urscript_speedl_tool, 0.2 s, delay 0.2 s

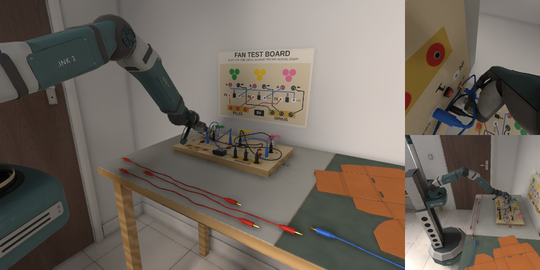R 23 308 1012, 80 49 36, -41 0 91, 0, tips 18 37 106, 18 56 108, 7 45 62. Base. Camera 364, -1 31 95, 100 3 0

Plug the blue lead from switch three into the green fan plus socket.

speedl(in_tool([0.008, 0.000, 0.004, 0.00, 0.00, 0.00]), a=5)
rq_move(255)
set_thumb([0.000, 0.000, 0.000])
set_index([0.000, 0.000, 0.000])
set_middle([0.000, 0.000, 0.000])
set_base([0.000, 0.000, 0.00])
